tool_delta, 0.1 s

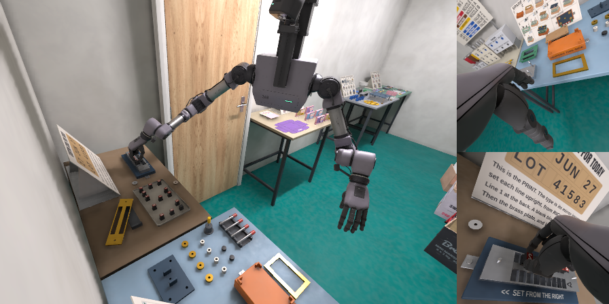R -470 719 1061, 0 100 -1, -92 -1 -38, 4, tips 15 33 125, 21 59 125, 5 45 63, -12 43 56, -28 40 51. L 484 596 587, 0 100 0, 38 0 92, 96, tips 15 12 123, 26 -105 124, 5 -106 125, -16 -106 122, -40 -102 103. Base. Camera 795, 4 51 86, 100 -8 0

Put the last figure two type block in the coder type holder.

R499503500500500500496t502510497i499491497m500500500r500500500l500500500 L500500500 B500500500
